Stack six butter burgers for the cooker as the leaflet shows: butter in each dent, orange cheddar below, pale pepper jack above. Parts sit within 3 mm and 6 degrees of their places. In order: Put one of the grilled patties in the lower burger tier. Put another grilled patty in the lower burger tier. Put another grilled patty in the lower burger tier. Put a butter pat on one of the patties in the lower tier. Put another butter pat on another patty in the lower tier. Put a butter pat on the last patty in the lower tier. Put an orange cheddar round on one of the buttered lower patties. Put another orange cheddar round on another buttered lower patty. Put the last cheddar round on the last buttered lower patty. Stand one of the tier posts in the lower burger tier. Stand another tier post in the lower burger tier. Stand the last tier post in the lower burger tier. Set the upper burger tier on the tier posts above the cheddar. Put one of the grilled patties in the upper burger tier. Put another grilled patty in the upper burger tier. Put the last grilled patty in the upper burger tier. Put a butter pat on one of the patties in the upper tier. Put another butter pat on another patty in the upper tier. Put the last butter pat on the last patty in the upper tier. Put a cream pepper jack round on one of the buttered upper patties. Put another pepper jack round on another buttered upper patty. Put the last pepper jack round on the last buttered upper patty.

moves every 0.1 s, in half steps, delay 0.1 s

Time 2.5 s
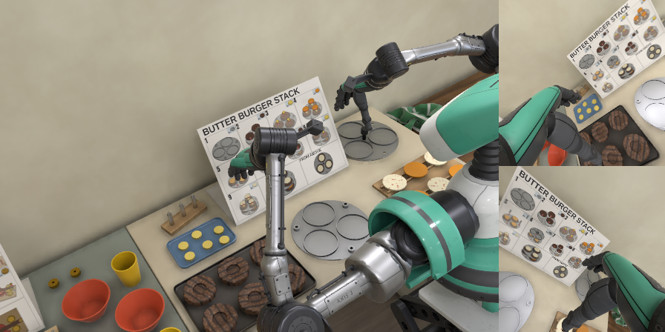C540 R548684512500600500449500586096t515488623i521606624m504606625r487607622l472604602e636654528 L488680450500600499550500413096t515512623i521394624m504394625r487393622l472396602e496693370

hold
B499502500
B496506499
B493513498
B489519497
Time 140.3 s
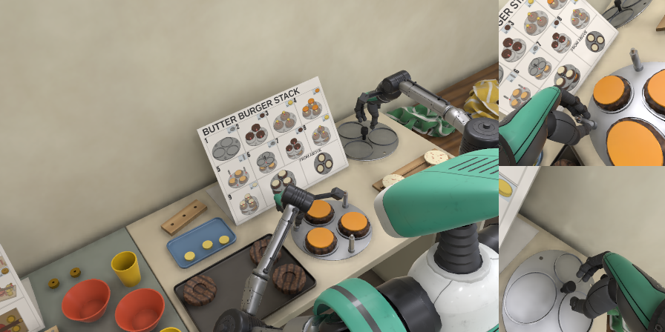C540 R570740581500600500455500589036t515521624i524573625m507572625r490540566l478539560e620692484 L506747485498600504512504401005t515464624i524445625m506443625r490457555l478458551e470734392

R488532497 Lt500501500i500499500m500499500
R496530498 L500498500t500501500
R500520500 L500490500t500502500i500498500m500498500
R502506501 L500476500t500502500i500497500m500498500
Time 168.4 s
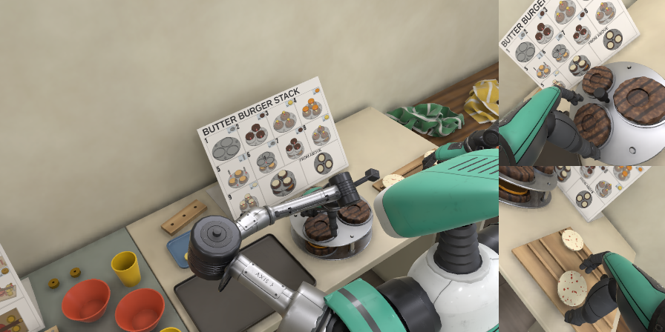C540 R612746512500600500421500562080t515499624i523594626m506594626r490540566l479539559e689696437 L521732471500600500553500415092t515506625i524399626m506399625r490457559l478459554e464671401

L500472500r500502506
L500490500t500501500l500500502
Lr500500502l500500502
Lr500500502
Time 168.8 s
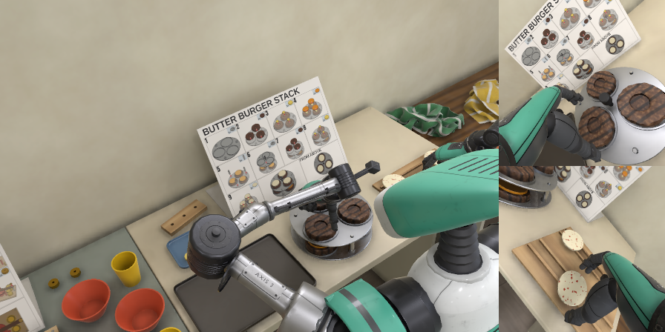C540 R612746512500600500421500562080t515499624i523594626m506594626r490540566l479539559e689696437 L521728471500600500553500415094t515508624i524399626m506399625r490460565l478460559e464670400

L501500498i500499500l501500501
Lt500501500i499499500m499506500
Lt500502499i496498499m498528494
Lt500503499i493497498m499551473
Lt500503499i493496498m501546456l500501500
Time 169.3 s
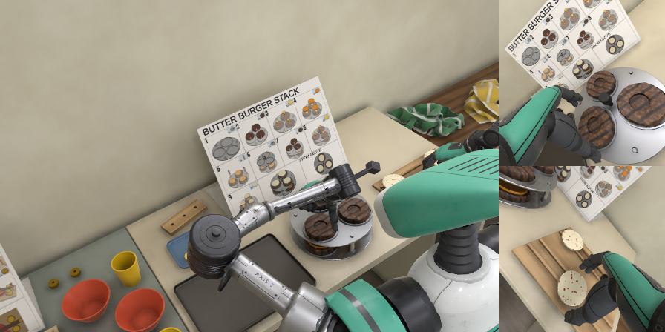C540 R612746512500600500421500562080t515499624i523594626m506594626r490540566l479539559e689696437 L521728471500600500553500415086t515510624i521398625m504419622r490460566l479460559e464670400

Lm502525462
Lm501507480
Lm500502493
Lm500501495
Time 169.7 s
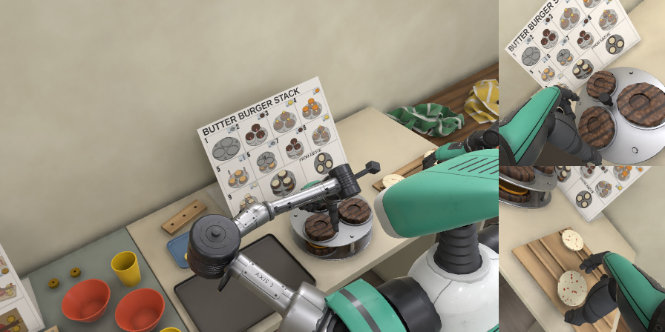C540 R612746512500600500421500562080t515499624i523594626m506594626r490540566l479539559e689696437 L521728471500600500553500415072t515512623i515394623m506456579r490460566l478461559e464670400

hold
hold
hold
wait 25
L482504501500506500500t500490502i500511502
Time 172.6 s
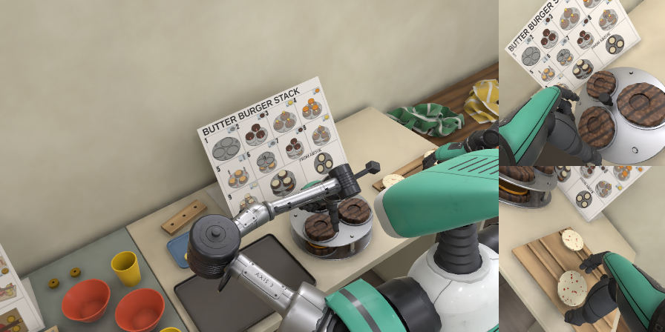C540 R612746512500600500421500562080t515499624i523594626m506594626r490540566l479539559e689696437 L521728471500600500553500415072t515512623i515394623m506457575r490460566l478461559e464670400

L462508503500514500500t500485501i500517500e476508466
L436514503500524500500t500485499i500516497e462518442
L415516505500532500500t500489494i500512489e452528423
L404520505500536500500t500490487i501512484e455536418
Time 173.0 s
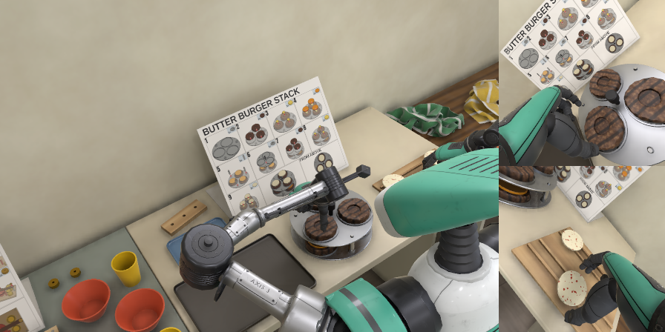C540 R612746512500600500421500562080t515499624i523594626m506594626r490540566l479539559e689695437 L509731471500600500538500408043t515494622i515415620m506457575r490460566l478461559e457674389

L402520506502536501500t501490485i501510488e465532420
L404522507500536500500t501491488
L404520507500536500500i500502498
L404520507500536500500i500503499
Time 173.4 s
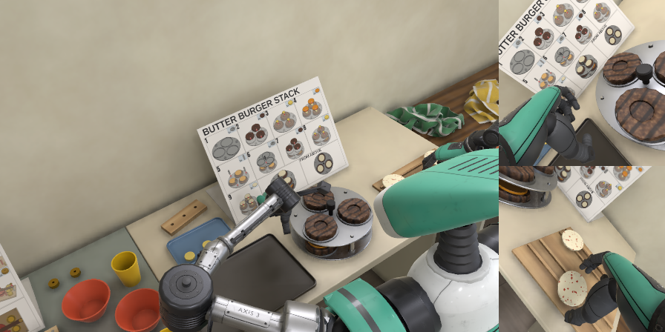C540 R612746512500600500421500562080t515499624i523594626m506594626r490540566l479539559e689695437 L491735473500600499516499401028t516483607i516425608m506457575r490460566l478461559e451681374

L402520506502538501500i500501499
L404522507502538501500t500497499i500503499m500500498r500500499
L404522507502536501500t500498500i500501500m501500500r500501500
L404520507499536502500t500499500i500501500r500501500
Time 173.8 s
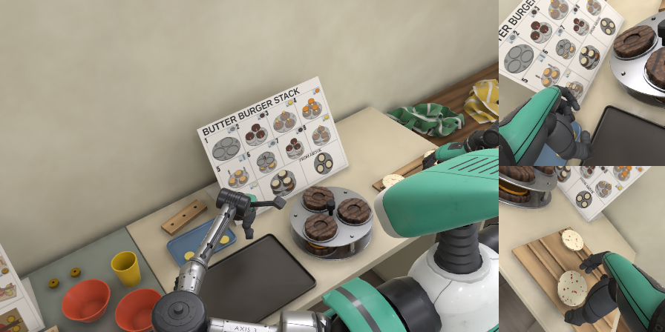C540 R612746512500600500421500562080t515499624i523594626m506594626r490540566l479539559e689695437 L468740474501600500485500401023t516480606i517428607m506457574r490460566l478461559e449686368

L404520507499538502500t500497500i500503500m500500499r500500499l501500499
L408524506502538501500t500501500i500501500m499500500r500499500l501500500e502518527
L415526505502534501500t501500500i500499500e504516532
L438526504500526500500i500498501m500500501r500500501l500500501
